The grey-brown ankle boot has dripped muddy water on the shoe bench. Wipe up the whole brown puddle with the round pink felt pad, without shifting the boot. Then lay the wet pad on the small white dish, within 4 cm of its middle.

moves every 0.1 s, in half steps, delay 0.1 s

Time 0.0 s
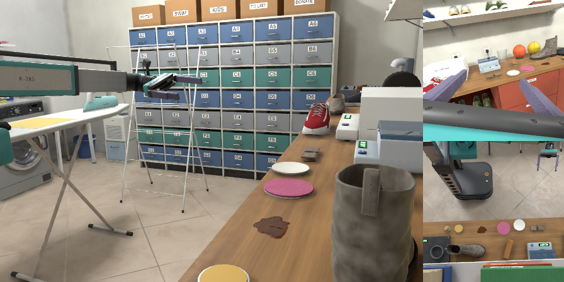C514 R477528569581507442443531424128e408520587

hold
R509500496
R522502490499498503500
R545504474501496506500
R570506460500494509500
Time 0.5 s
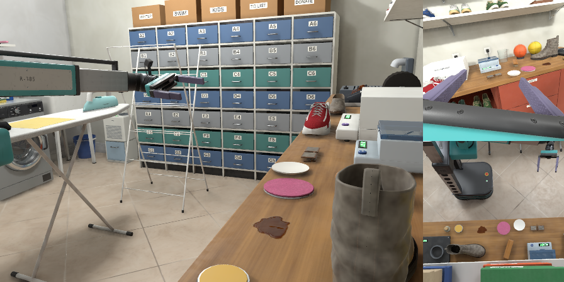C514 R482528566582509443444530423128e412520584

R584510449499492512500
R590510442499490512500
R590510437501490511500
R588512434500490513500
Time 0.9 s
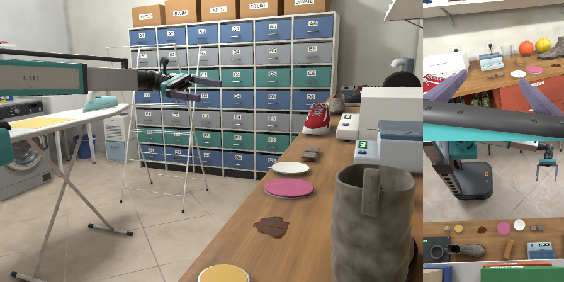C514 R498530556584514447446526420128e423518574

R585512431500490513500
R581514428500490513500
R577516424500490513500
R575516420500490513500
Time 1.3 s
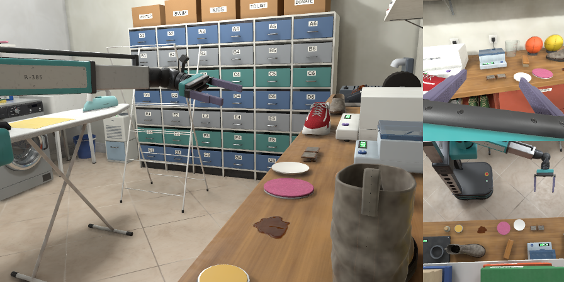C514 R518533539586523454449520416128e440515553

R569518416500488513500
R565520414500488513500
R559522410500490513500
R555524410500490513500
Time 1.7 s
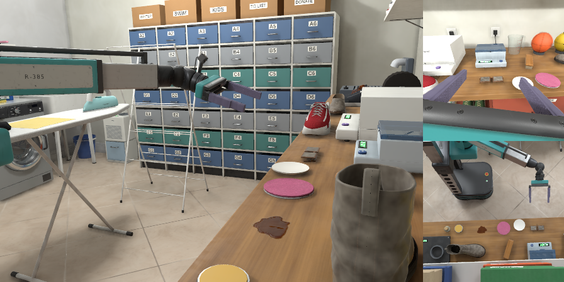C514 R530537523586531460454515413128e449514538

R548526406500490513500
R542528402501490515500
R535530401501488515500
R531530401498488514500
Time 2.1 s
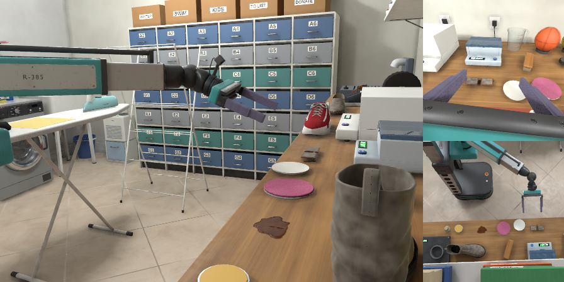C514 R541543500585541468460510409128e460513512

R523534398498490514500
R518536398501490515500
R511538397501490515500
R505540398499490516500
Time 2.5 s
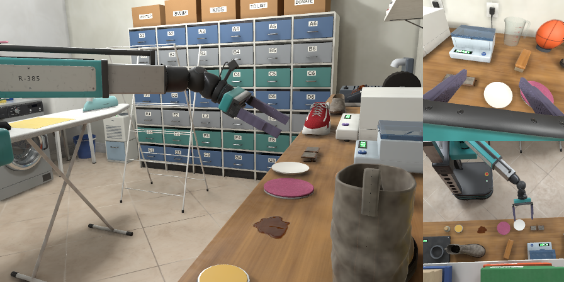C514 R546551479583550474467506406128e464514489

R498544399498490514500
R492546400500490513500
R487546402500490513500
R482544407500490513500
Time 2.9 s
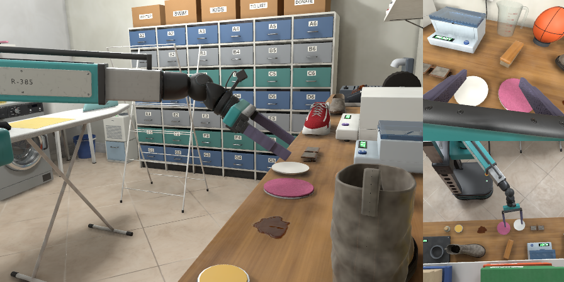C514 R544560457579558480474502403128e464518468

R483538426499492512500
R485526450500496509500
R492514473498498505500
hold
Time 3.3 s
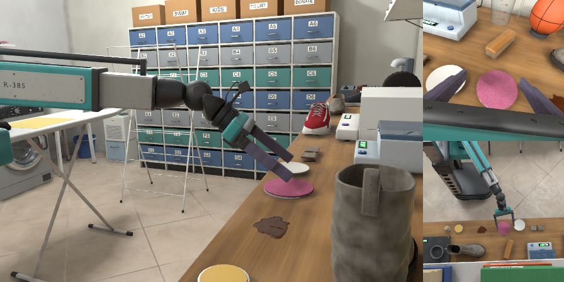C514 R541566446576563483478500402128e463520456

hold
hold
R504506494
R507516488
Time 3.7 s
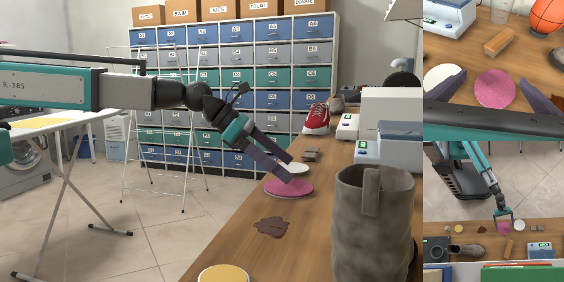C514 R542567445576563483478500402128e464520455

R508528485
R506536490500502500500
R504532494
R501522497
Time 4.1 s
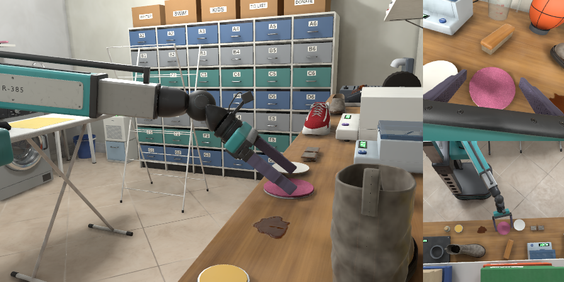C514 R543573443576563482477499403128e465526454

R500512500
hold
hold
hold
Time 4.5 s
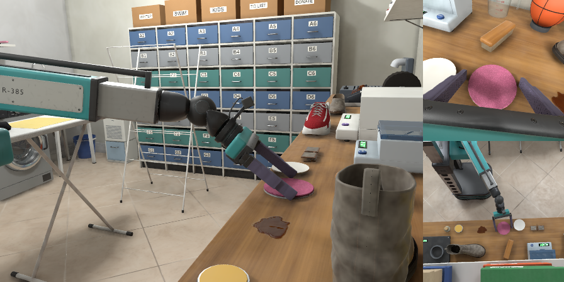C514 R543575443576563482477500403128e466527454

R500500500500500500469
hold
hold
hold
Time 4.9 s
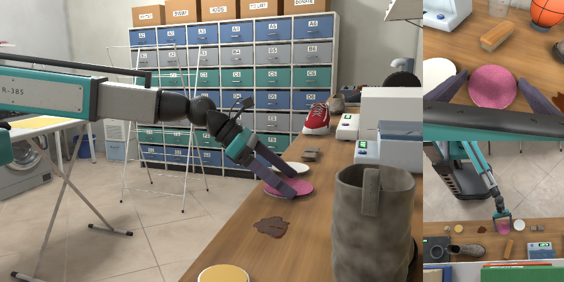C514 R543575443576563482477500403112e465527454

hold
hold
R499494498
R498484496
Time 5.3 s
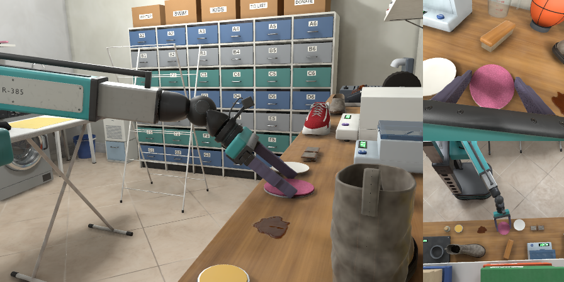C514 R543575443576563482477499403104e465527454

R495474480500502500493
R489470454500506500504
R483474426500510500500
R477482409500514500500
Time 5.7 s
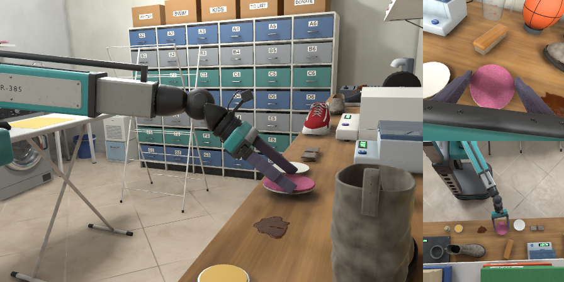C514 R541569434575563479474500404103e464522448

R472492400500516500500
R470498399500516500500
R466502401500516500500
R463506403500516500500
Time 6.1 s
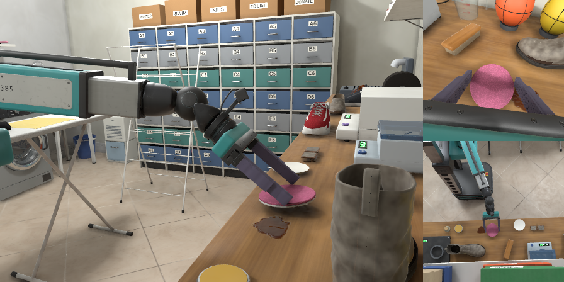C514 R535568413572563472463500407098e460521435

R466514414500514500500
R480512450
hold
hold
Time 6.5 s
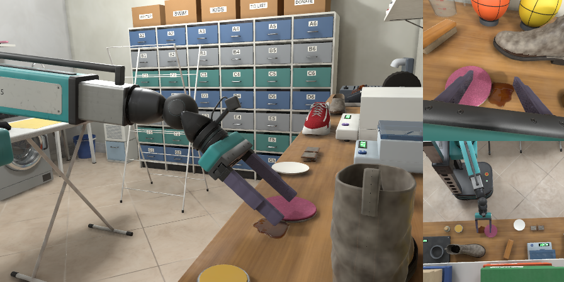C514 R530570401571563468458501409098e456523427

R505496511500500500530
R509492520500498500500
R516490534500496500500
R521492543500494500500
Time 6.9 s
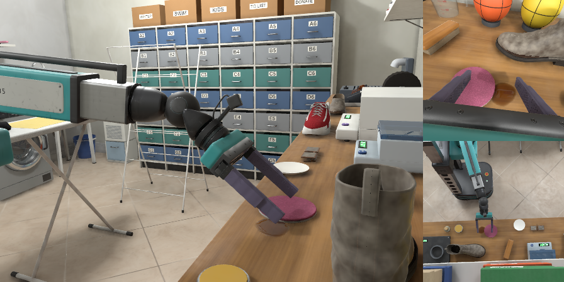C514 R532569405571563469459501409128e458522430

R523500549498492501500
R521510545498492501500
R515522531500494500500
R507528514
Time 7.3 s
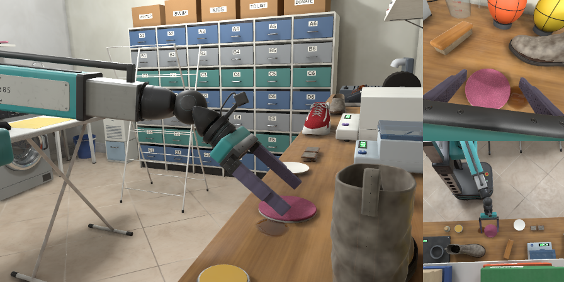C514 R536571414572563472464500407128e461523436

R502526504
R498520501
R498510501
hold
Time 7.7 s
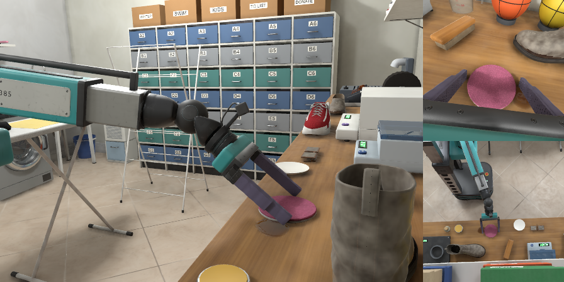C514 R536575414572563472464500407128e461527436

hold
R500500500500500500470
hold
hold
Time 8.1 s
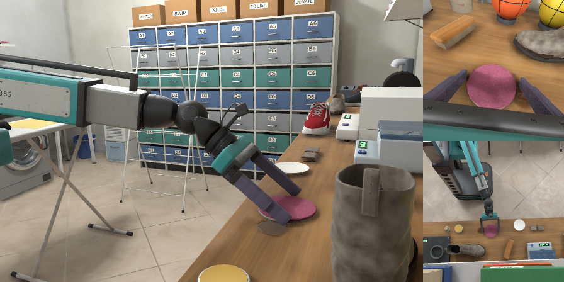C514 R536575414572563472464500407128e461527436

hold
hold
hold
R500494500
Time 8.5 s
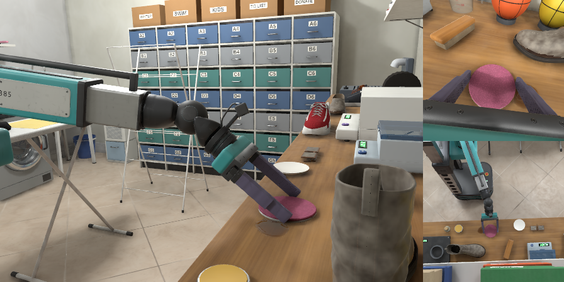C514 R536575414572563472464500407106e461527436

R500486500
R497476488500502500500
R488468470500504500500
R476472449500508500492
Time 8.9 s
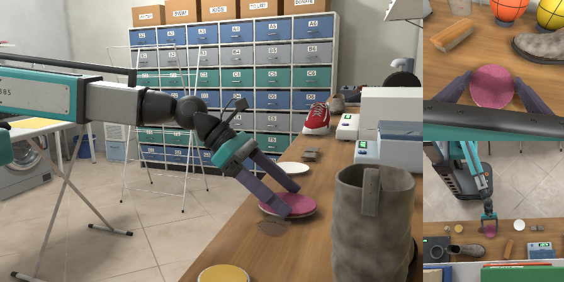C514 R535571411572563471463500407104e460523434

R467486431500510500500
R467508431500510500500
R476528449500508500500
R486534471
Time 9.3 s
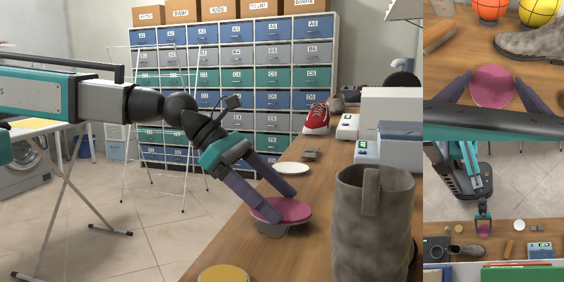C514 R529572398570563467457501410104e456524426

R494528487498504501504
R498516496
hold
hold
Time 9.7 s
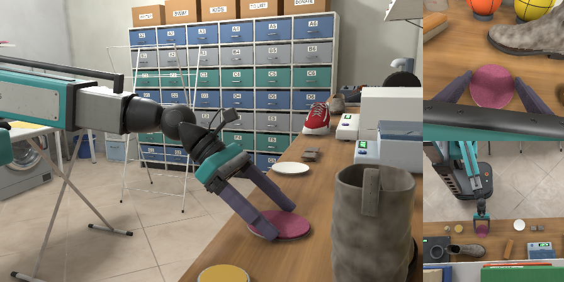C514 R528575397570563465455500411103e456527425

hold
hold
hold
R494502501
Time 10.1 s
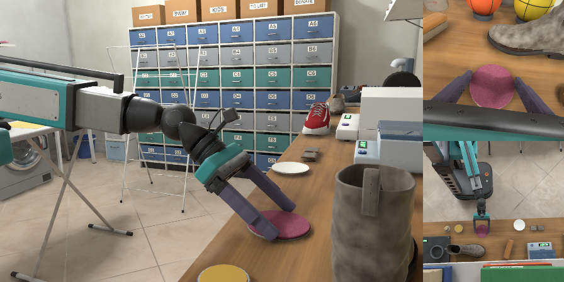C514 R528575397570563465455500411104e456527425

R486504502
R486504493
R493504477
R509504473
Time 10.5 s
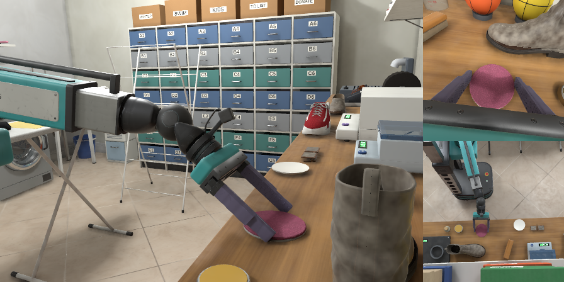C514 R526575396570563465455500411104e454527425

R528504489
R532504511
R524504531
R503504539
